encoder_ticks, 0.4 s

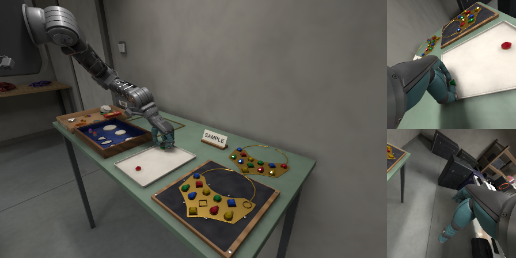R joints 23 -4 -57 120 -15 -115 49, 383 70 203, 0 0 -100, 100 0 0, 96, tips 15 -12 123, 21 106 124, 4 106 125, -13 107 122. L joints -51 19 35 126 22 -52 28, 247 525 9, -1 0 -100, -81 -59 1, 9, tips 17 -30 106, 18 -64 108, 7 -44 74, -10 -41 66. Torso joints 441. Base. Camera 948 322 394, -83 40 -39, 44 90 -2
2312,2005,1405,3415,1878,741,2607,96,15,-12,123,21,106,124,4,106,125,-13,107,122,1468,2265,2444,3479,2294,1451,2363,9,17,-30,106,18,-64,108,7,-44,74,-10,-41,66,441,0,0,2048

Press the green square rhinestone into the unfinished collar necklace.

2312,2005,1405,3415,1878,741,2607,96,15,-12,123,21,106,124,4,106,125,-13,107,122,1471,2263,2439,3470,2289,1460,2362,6,17,-28,106,18,-57,108,7,-43,73,-10,-41,66,441,0,0,2048
